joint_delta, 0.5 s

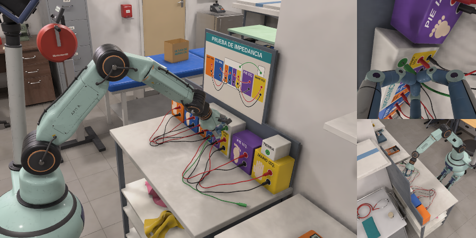R joints 8 28 91 50 21 132, 674 -34 1006, 63 17 -76, -78 9 -62, 2, tips 0 -9 130, 9 3 133, -8 2 133. Torso joints 258. Camera -59 -963 1677, 44 77 -47, 87 -49 1

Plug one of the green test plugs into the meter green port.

R498515472474507529498t500500501i492498495m508498495
